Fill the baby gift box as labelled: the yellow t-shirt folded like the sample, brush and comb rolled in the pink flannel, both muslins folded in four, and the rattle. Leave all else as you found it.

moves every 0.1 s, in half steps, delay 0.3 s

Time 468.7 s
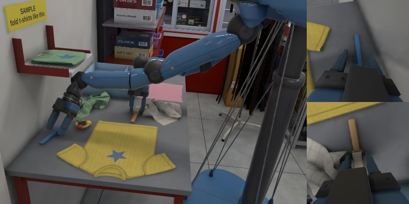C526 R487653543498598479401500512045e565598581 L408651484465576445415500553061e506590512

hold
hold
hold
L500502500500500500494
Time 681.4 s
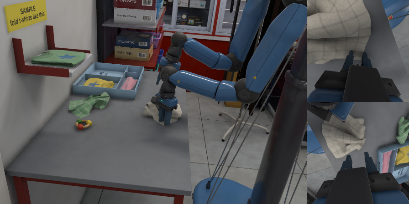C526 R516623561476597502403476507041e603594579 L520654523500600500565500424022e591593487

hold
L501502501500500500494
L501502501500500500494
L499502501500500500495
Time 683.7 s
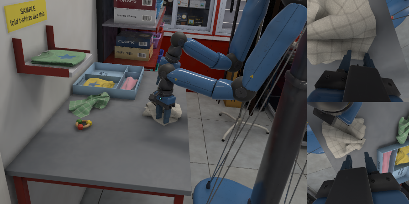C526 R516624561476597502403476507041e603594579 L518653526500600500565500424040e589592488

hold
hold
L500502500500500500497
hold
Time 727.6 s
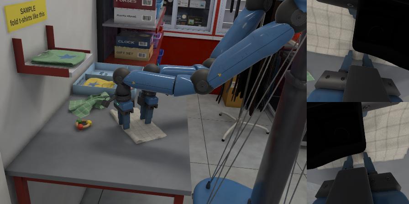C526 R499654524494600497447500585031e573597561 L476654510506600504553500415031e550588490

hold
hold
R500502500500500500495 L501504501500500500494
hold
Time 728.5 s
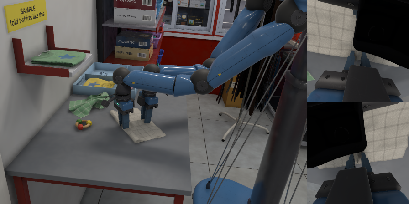C526 R499654524494600497448500585023e573597561 L476654510505600503553500415022e550588490

hold
hold
R500502500500500500495 L500504500500500500495
hold
hold
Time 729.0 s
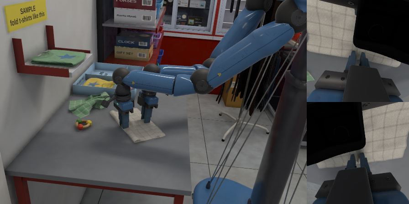C526 R499654524494600497448500585017e573597561 L476654510506600504553500415017e550588490

hold
R497502500500500500494 L501504499500500500494
R497502500500500500494 L501504499500500500494
R500502500500500500495
hold
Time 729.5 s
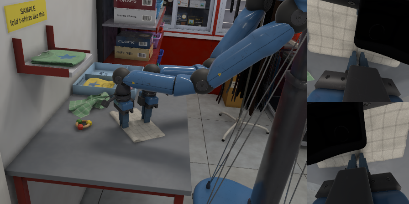C526 R499654524494600497448500585013e573597561 L476654510506600504553500415012e550588490

hold
hold
hold
hold
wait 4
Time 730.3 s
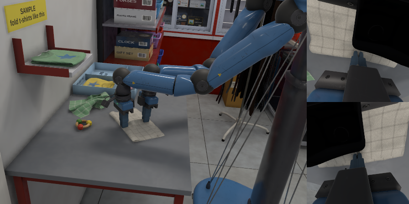C526 R499654524494600497448500585002e573597561 L476654510505600504553500415005e550588490

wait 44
R500502500500500500512
hold
R500500500
hold
hold
hold
R497500500500500500510
hold
R500500500
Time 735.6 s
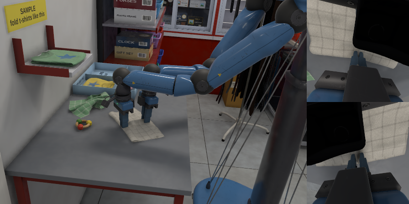C526 R499654524494600497448500585014e573597561 L476654510505600504553500415005e550588490

hold
R500502500500500500510
hold
R500500500
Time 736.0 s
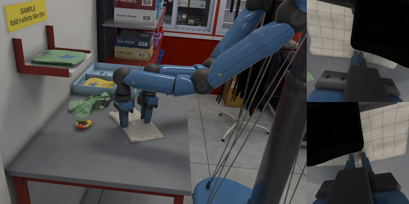C526 R499654524494600497448500585024e573597561 L476654510505600504553500415005e550588490

hold
R499500499500500500504
hold
R501498501
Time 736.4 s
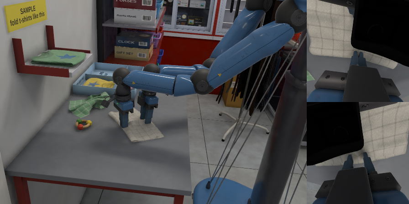C526 R499654524494600497448500585034e573597561 L476654510505600504553500415005e550588490

R504494504499500501500
R507492504
R509492505497500503500
R510496507497500503503
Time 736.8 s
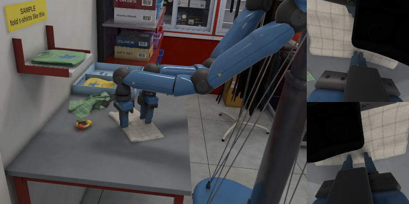C526 R499653524494600496448500585038e574598562 L476654510506600504553500415005e550588490

R512500508499500504500
R510502507499500504500
R510504504
R506504503499500501500
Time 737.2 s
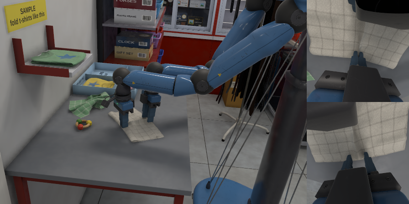C526 R501652525492600495448500585038e577600563 L476654510505600504553500415005e550588490

R501506501
R500506500
R500506500
hold
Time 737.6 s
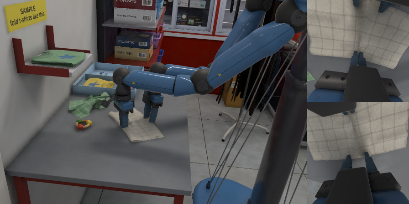C526 R503653526490599494447500585041e580602565 L476654510505600504553500415005e550588490

R500502500
R499500499500500500497
R499500499500500500509
hold
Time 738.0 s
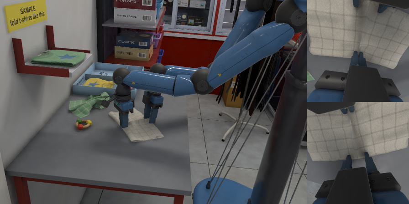C526 R503654526490599494448500585041e580602565 L476654510505600504553500415005e550588490

R500500500
hold
hold
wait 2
R500500500500500500497
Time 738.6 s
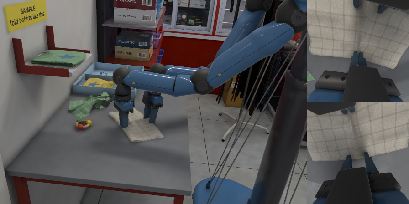C526 R503654526490599494447500585040e580602565 L476654510505600504553500415005e550588490

hold
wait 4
R500500500500500500497
hold
hold
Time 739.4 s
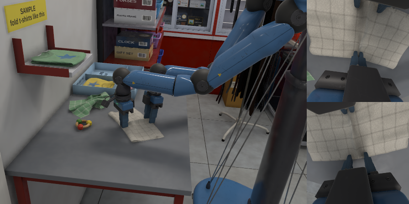C526 R503654526490599494448500585037e580602565 L476654510505600504553500415005e550588490

hold
R499500499500500500497
hold
hold
R500502500
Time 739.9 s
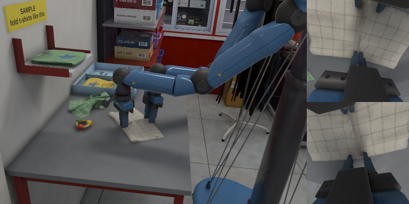C526 R503654526490599494448500585031e580602565 L476654510505600504553500415005e550588490

R500502500500500500497
hold
hold
hold
hold
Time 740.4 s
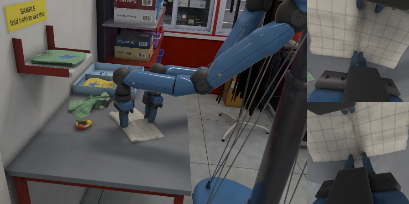C526 R503654526490599494448500585028e580602565 L476654510505600504553500415005e550588490

hold
R500500500500500500495
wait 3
R499500499500500500495
hold
hold
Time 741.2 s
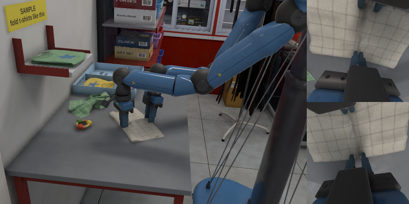C526 R503654526490599494448500585023e580602565 L476654510505600504553500415005e550588490

hold
R500500500500500500494
hold
hold
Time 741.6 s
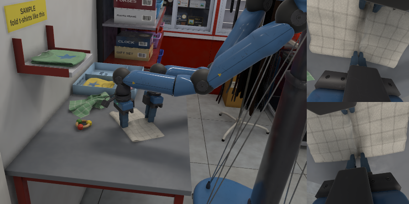C526 R503654526490599494448500585019e580602565 L476654510505600504553500415005e550588490

hold
R499500499500500500494
R497500500500500500494
R497500500500500500495
R500500500
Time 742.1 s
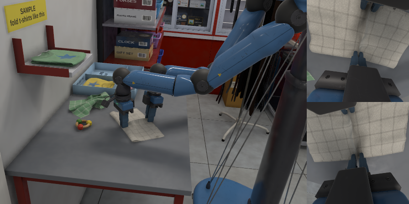C526 R503654526490599494448500585006e580602565 L476654510505600504553500415005e550588490

hold
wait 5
R499494499 L501498501
R499488499 L501490501
R500482500500500497500 L500482500
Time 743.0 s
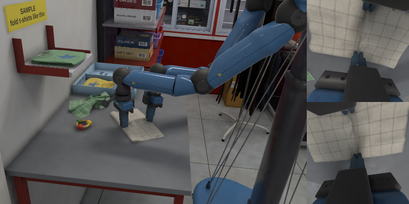C526 R503654526490599494448500585002e580602565 L476654510505600504553500415005e550588490

R501478501 L500478500
R501476501501500499500 L503478500
R501478501 L503478500
R500484500 L500482500
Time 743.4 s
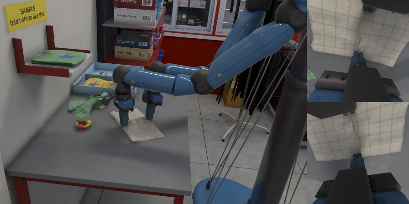C526 R502651526491599494448500585002e580602564 L476652510506600504553500415004e551589490

R499488499 L500486500
R500492500
R500496500
hold
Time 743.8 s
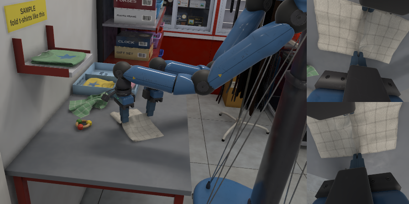C526 R502647526491599494448500585002e579601564 L476647510506600504553500415004e551589490

L500498500
R500500500500500500510
R500502500500500500508
R501506499500500500518
R500506497
R500506497500500500516
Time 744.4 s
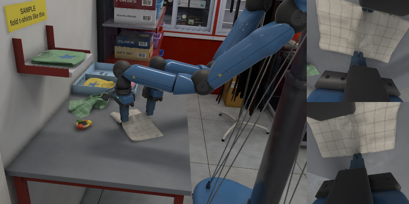C526 R502646526491599494448500585002e578601564 L476647510506600504553500415004e551589490

R498504496501500499500
R497504494501500499520
R495502493501500499500
R497504494
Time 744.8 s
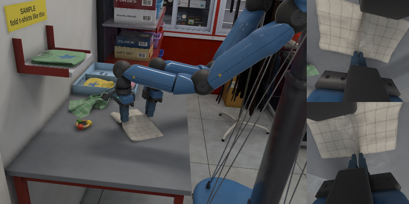C526 R502648526491599494448500585012e578601564 L476647510506600504553500415004e551589490

R496504496501500499500
R494504495
R496506496
R497510497
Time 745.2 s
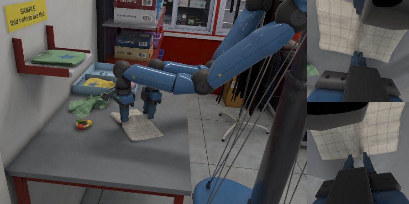C526 R501649524493600496448500585032e577600563 L476647510506600504553500415004e551589490

R497510497
R499510499
R500510500
R500510500
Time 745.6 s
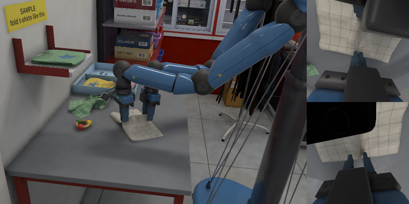C526 R500651523493600496448500585032e575599562 L476647510506600504553500415004e551589490

hold
hold
hold
hold
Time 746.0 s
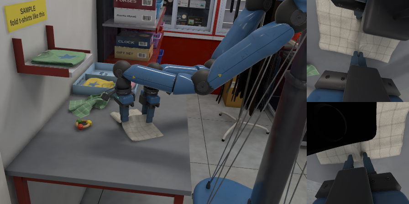C526 R500653523493600496448500585032e575599562 L476647510506600504553500415004e551589490

hold
R501500501
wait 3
R500498500501500499494
R500500500
hold
hold
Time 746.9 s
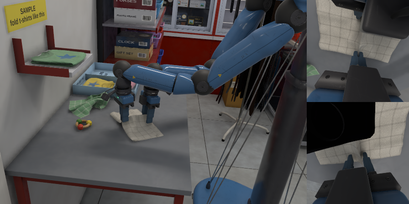C526 R500653523493600496448500585032e575599562 L476647510506600504553500415004e551589490

hold
hold
R500498500500500500494
hold
R500500500
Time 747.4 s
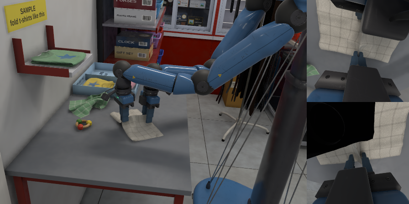C526 R500653523494600497448500585026e575598561 L476647510506600504553500415004e551589490

hold
R500500500499500501492
hold
hold
R503500500
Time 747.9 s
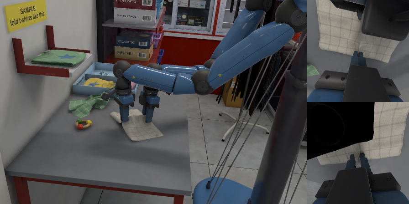C526 R500653523494600496448500585014e575599562 L476647510506600504553500415004e551589490

R503500500501500499494
R500500500501500499494
hold
R500500500
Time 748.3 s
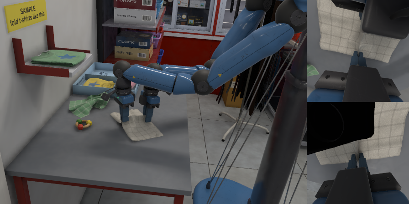C526 R500653523494600496448500585006e575599562 L476647510506600504553500415004e551589490

hold
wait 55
R500492500 L501498501
R500484500 L501494501
R499478501 L500492500
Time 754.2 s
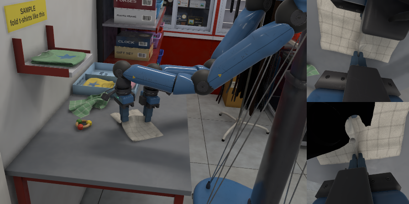C526 R500653523494600497448500585006e575598561 L476647510506600504553500415004e551589490

R499476501 L501492499
R499472501 L501492499
R500470500 L501490499
R500466500501498501500 L501480499504500501500
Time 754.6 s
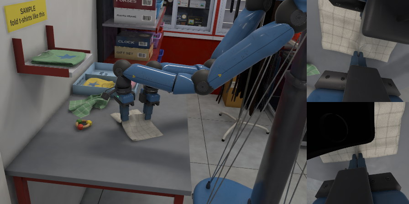C526 R500650523494600497448500585006e575598561 L476646510506600504553500415004e551589490

R499462501506496505500 L503472500507498504500
R499456501512494508500 L503464497512494508500
R499454504516492509500 L504456496515492511500
R497454503517492510500 L504452496516490512500
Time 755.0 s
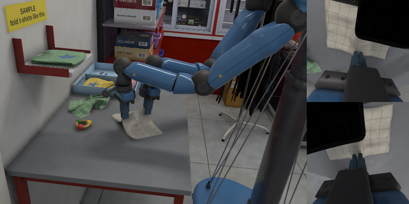C526 R499643524493600497447498585006e574598561 L476642509505600506553502415004e551590490

R497456503516492512500 L504454496517490510500
R497464503515492511500 L503462497515492508500
R499474504512494508500 L501470499510496507500
R499484501 L500484500506498505500
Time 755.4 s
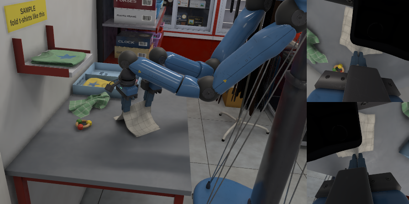C526 R499633524485598508443484580006e574597558 L477632509496598517558516420004e556594486

L500496500
hold
hold
R501500501501500501500
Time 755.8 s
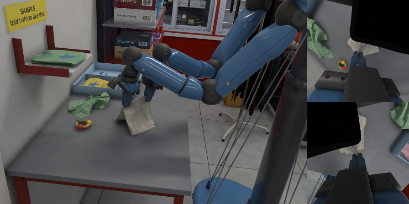C526 R499628525480597514441477577006e575597556 L477627508490597524559525423004e558596484

hold
hold
hold
hold
hold
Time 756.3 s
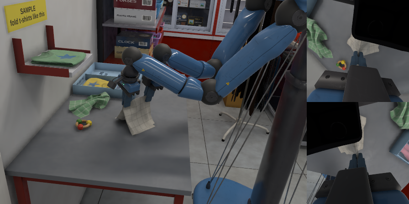C526 R499628525479597515441476577006e575597556 L477627508491597524559524423004e558596484

hold
hold
hold
hold
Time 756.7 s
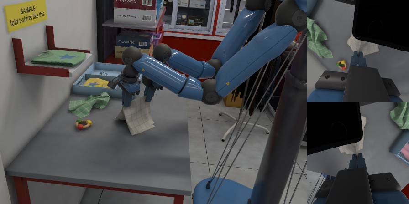C526 R499628525479597515441476577006e575597556 L477627508491597524559524423004e558596484

hold
hold
hold
hold
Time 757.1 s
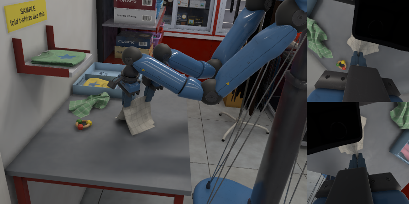C526 R499628525479597515441476577006e575597556 L477627508491597524559524423004e558596484

hold
hold
hold
hold
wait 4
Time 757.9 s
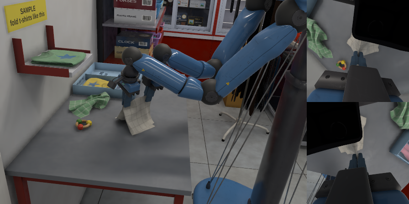C526 R499628525479597514441476577006e575597556 L477627508491597524559524423004e558596484

hold
hold
hold
hold
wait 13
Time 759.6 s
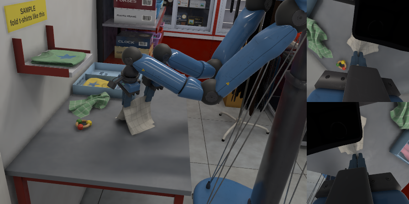C526 R499628525479597515441476577006e575597556 L477627508491597524559524423004e558596484

hold
hold
hold
hold
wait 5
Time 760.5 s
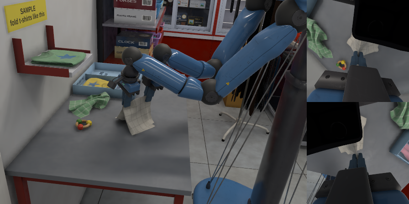C526 R499628525479597515441476577006e575597556 L477627508491597524559524423004e558596484

hold
hold
hold
hold
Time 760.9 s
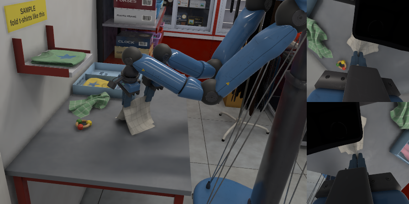C526 R499628525479597515441476577006e575597556 L477627508491597524559524423004e558596484

hold
hold
hold
hold
hold
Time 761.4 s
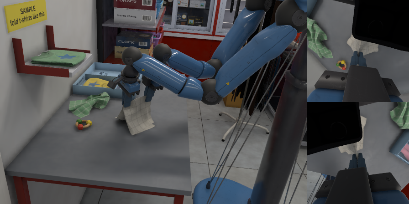C526 R499628525479597515441476577006e575597556 L477627508491597524559524423004e558596484

hold
hold
hold
hold
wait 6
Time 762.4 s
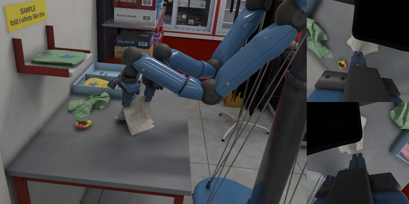C526 R499628525479597514441476577006e575597556 L477627508491597524559524423004e558596484

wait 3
R499488501506496503500 L501488501504496504500
R497476506512494508500 L503476503512494508500
R498468509513492512500 L504468501515492511500
R498466509516490515500 L506466503516490512500
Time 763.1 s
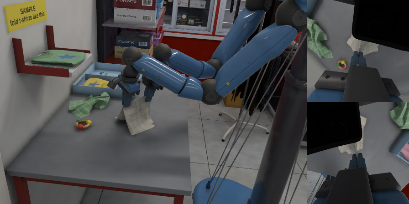C526 R499628525479597514441476577006e575597556 L477627508491597524559524423004e558596484

R498464509518488513500 L506464503518488513500
R498464511518488513500 L504464501516488515500
R498468511512486514500 L504468501512486514500
R496474510509484511500 L504474501509484511500
